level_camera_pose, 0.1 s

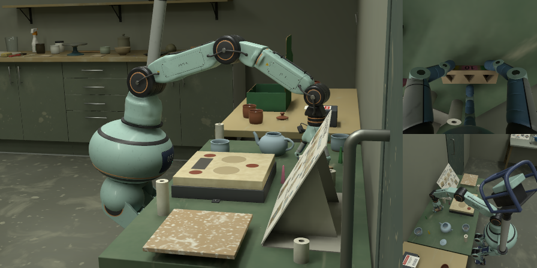R 377 577 1841, 0 100 0, 100 0 -6, 63, tips 0 -40 146, 34 20 147, -34 20 147. Base. Camera 1362, -1 24 97, 100 3 0
R594644710500600500600500494063t500500500i500500500m500500500 B500500500

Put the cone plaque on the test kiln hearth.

R594646710500600500600500494064i501500500m499500500
